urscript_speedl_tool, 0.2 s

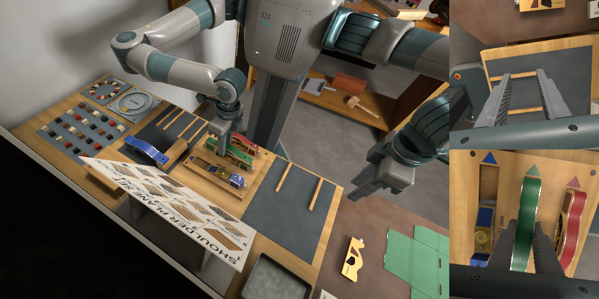R 17 577 418, -3 100 -4, 53 4 85, 25. L 363 480 223, 0 100 0, -53 0 -85, 40. Base. Camera 649, 3 81 58, 100 -3 0

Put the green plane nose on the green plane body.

speedl(in_tool([-0.001, 0.006, 0.010, -0.01, -0.01, 0.05]), a=5) # right
rq_move(255) # right
speedl(in_tool([0.000, 0.000, 0.000, 0.00, 0.00, 0.00]), a=5) # left
rq_move(176) # left
set_base([0.000, 0.000, 0.00])
